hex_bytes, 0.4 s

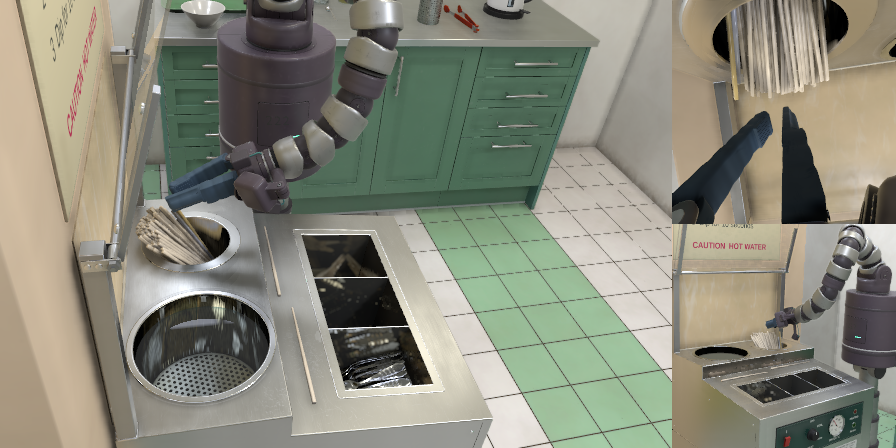R -252 715 978, -91 36 -22, 24 2 -97, 20. Camera 1153, 5 60 80, 100 -9 0

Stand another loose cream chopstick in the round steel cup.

86A8625EC66D999589FFF
